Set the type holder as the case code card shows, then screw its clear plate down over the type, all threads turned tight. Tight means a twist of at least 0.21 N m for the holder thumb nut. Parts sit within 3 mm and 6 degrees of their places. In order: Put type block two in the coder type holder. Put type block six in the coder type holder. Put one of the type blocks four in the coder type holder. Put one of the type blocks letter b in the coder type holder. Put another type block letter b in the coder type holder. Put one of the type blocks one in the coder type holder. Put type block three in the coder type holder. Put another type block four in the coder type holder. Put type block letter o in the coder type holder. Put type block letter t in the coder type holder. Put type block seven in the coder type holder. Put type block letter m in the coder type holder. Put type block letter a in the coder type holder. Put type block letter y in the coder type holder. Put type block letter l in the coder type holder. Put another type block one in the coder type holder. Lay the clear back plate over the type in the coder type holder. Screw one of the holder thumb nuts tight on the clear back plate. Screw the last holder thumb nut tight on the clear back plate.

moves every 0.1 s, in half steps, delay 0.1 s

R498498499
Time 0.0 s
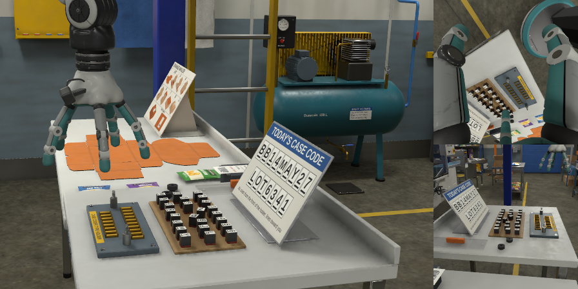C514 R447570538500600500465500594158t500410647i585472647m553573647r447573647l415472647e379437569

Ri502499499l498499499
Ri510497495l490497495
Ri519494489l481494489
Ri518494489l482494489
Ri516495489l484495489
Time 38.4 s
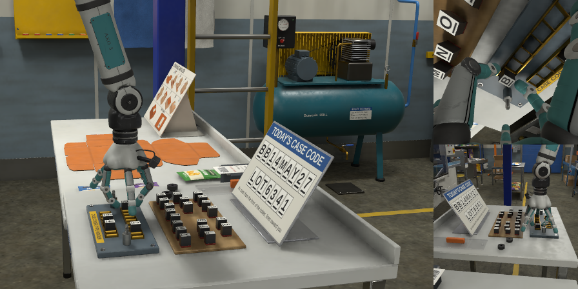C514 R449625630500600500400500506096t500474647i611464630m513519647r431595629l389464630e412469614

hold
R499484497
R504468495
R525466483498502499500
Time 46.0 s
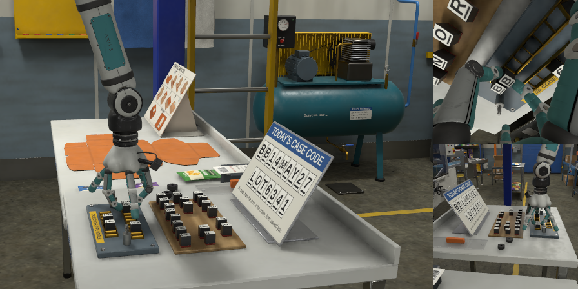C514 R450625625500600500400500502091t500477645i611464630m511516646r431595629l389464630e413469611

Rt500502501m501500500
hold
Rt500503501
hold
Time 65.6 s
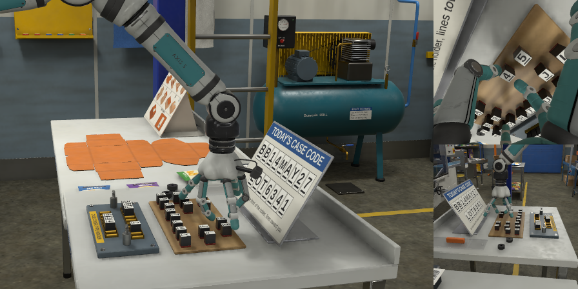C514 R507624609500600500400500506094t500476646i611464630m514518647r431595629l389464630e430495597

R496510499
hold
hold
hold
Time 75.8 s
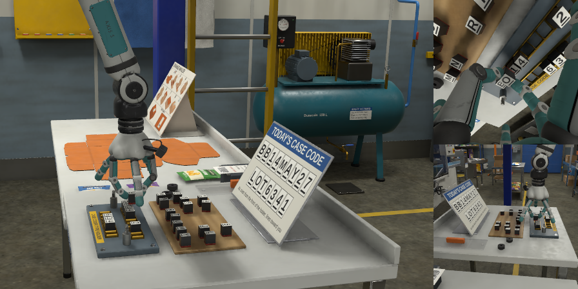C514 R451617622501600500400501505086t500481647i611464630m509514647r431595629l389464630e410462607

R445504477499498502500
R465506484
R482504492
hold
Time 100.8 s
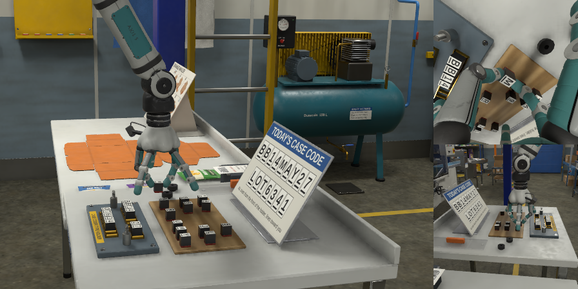C514 R468616642501600500600500495086t500482646i611464630m509515647r431595629l389464630e414472617

R460496389499498502500
R460498391
R463500400
R468504415498498499500
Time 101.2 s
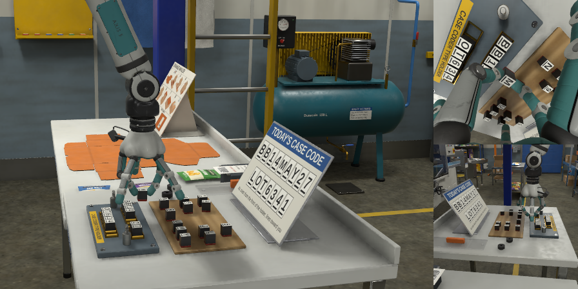C514 R459616619500600500600500496086t500482646i611464630m509515647r431595629l389464630e412464606

R478510442
R486512466
R493510485
R498502495
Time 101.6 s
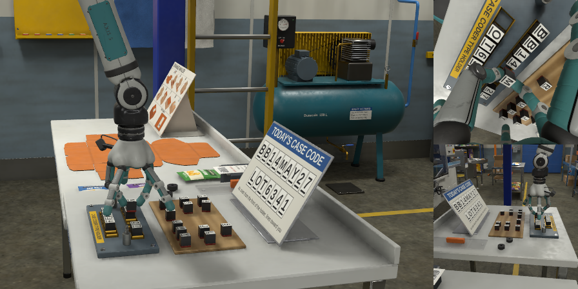C514 R455618608500600500600500497086t500482646i611464630m509515647r431595629l389464630e413463599

hold
hold
R500510500500498500500
R502520501500494500500
R502522501
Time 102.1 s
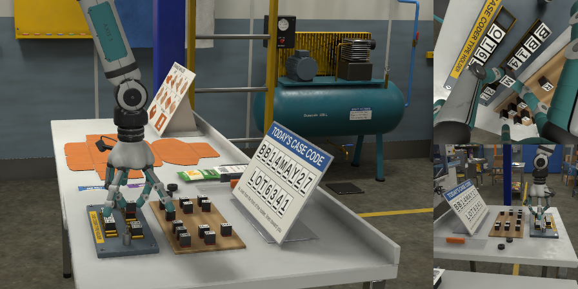C514 R455619608500600500600500497086t500482646i611464630m509515647r431595629l389464630e414464599

R500518500
R498514499
R499510497
R499508497
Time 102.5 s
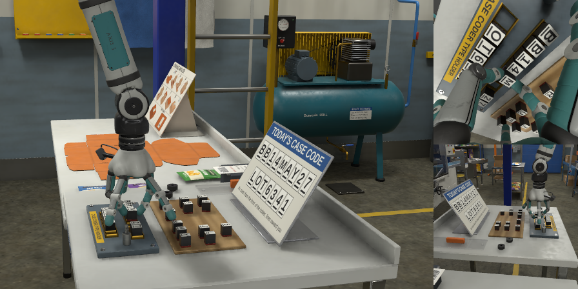C514 R456623608500600499600500499086t500482646i611464630m509515647r431595629l389464630e416467600

R499506497
R498504499
R498502499
hold
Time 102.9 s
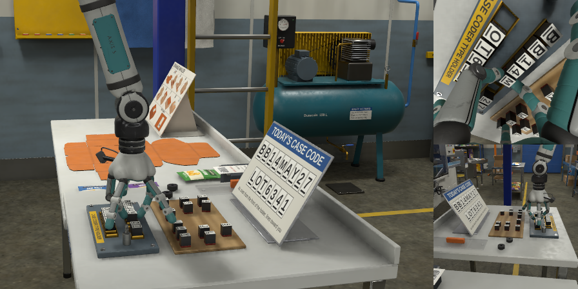C514 R456625608500600500600500499086t500482646i611464630m509515647r431595629l389464630e417468600

hold
Rt500494500m503504500
Rt500491500m504506500
Rt500489500m504506500
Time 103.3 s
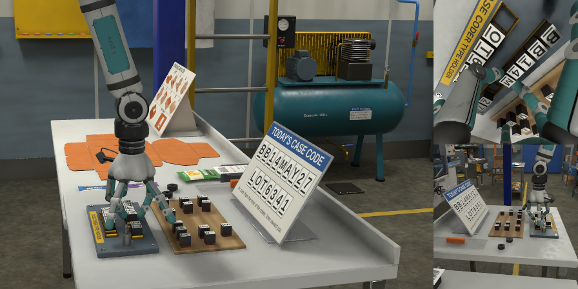C514 R456625608500600500600500499087t500481646i611464630m509515647r431595629l389464630e417469600

Rt500496500m503504500
Rt500501501m501500500
Rt500504501
Rm500498500
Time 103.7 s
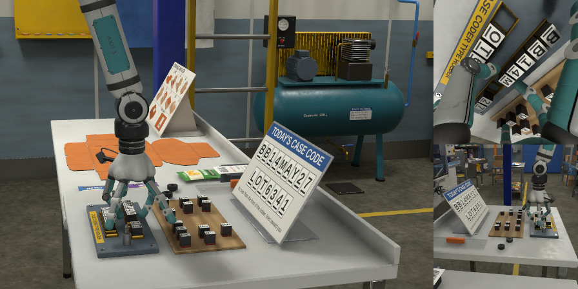C514 R456625608500600500600500499097t500473646i611464630m513520647r431595629l389464630e417469600

hold
hold
hold
R499482497
R502468501
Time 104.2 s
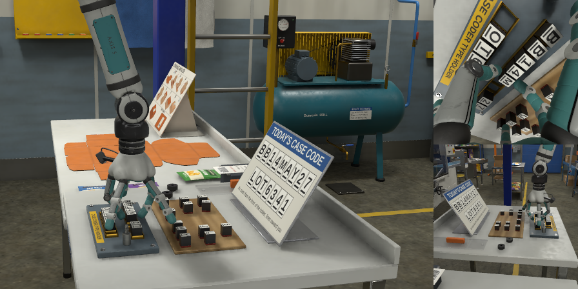C514 R456625608500600500600500499094t500476647i611464630m513518647r431595629l389464630e417469600

R519462511500504500500
R542464525500510500500
R566476542502514501500
R582490552502516501500
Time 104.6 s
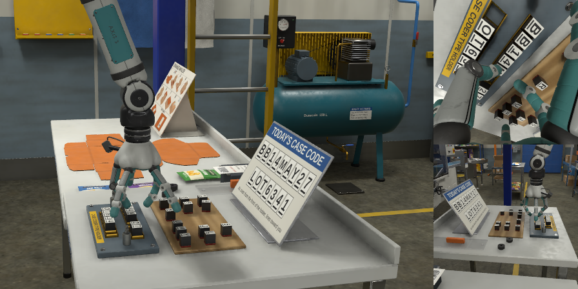C514 R460618611500600499600500496094t500476647i611464630m513518647r431595629l389464630e414465600

R589498554500518500500
R589498556501518498500
R587498555501518498500
R585498553501518498500
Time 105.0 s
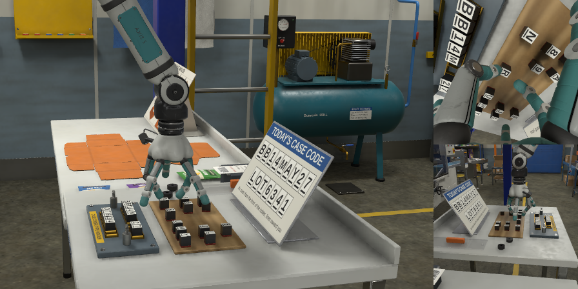C514 R479617623500600500599500483094t500476647i611464630m513518647r431595629l389464630e419474605

R577500548501516498500
R563504539501514498500
R542512525503510499500
R521516512
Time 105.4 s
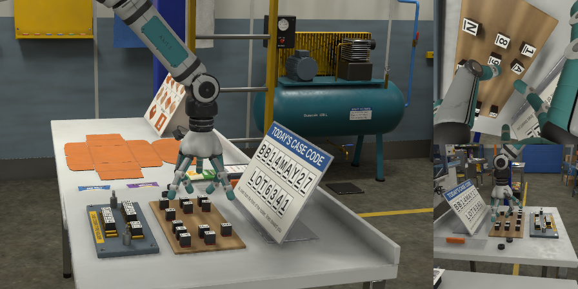C514 R496618633500600499596500471094t500476647i611464630m513518647r431595629l389464630e424487610

R508512503
hold
hold
hold
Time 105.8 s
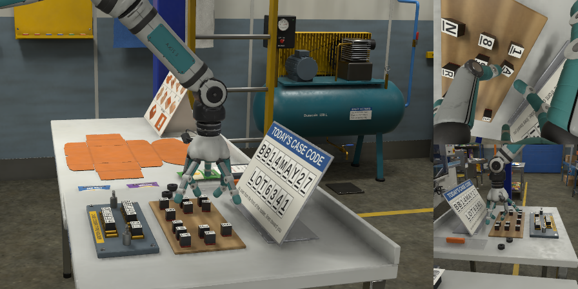C514 R499620635500600500595500469094t500476647i611464630m513518647r431595629l389464630e425491610

hold
R496510499
R496522501
R496524499
R499518497
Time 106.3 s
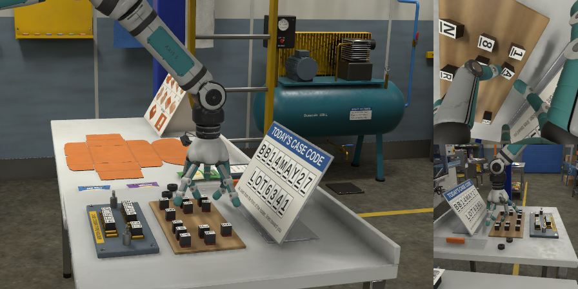C514 R499623636500600501595500469094t500476647i611464630m513518647r431595629l389464630e426493611

R499512497
R498508499
hold
hold
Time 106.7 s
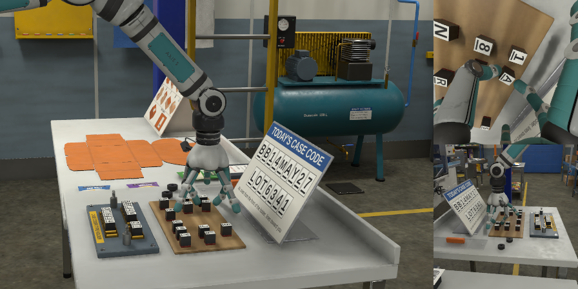C514 R499626636500600501595500469094t500476647i611464630m513518647r431595629l389464630e426495611

R499498497
hold
Rt500506500m497495500
hold
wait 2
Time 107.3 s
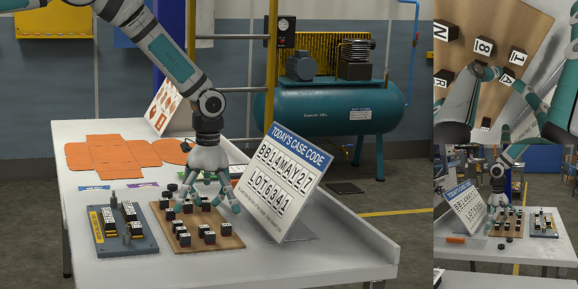C514 R499627636500600501595500469088t500480647i611464630m511515647r431595629l389464630e426496611

Rt500502499m498496499
Rt500504498m497495498
Rm496493498
Rt500505498m496493497
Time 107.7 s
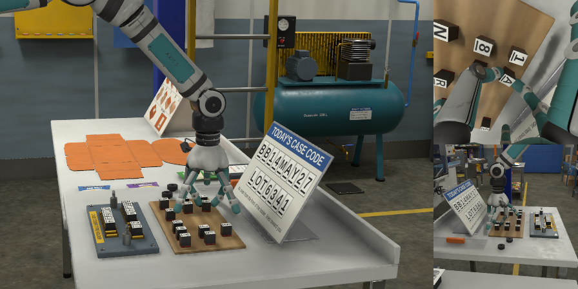C514 R499627636500600501595500469087t500481647i611464630m510514647r431595629l389464630e426496611

Rt500505497m496492496
Rt500506497m497492495
hold
hold
